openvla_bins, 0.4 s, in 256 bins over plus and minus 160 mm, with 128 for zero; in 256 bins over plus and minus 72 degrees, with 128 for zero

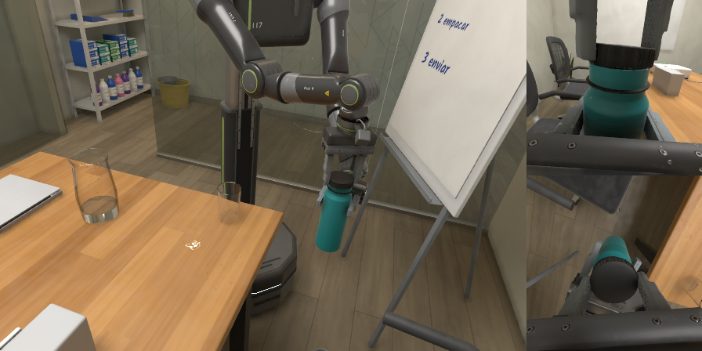R 186 4 828, -6 85 52, -99 0 -11, 60. L 177 76 855, -43 45 -78, -90 -27 34, 67. Camera 665, 6 -86 -51

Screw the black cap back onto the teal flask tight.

128 128 128 128 128 129 115 128 128 128 128 128 128 131
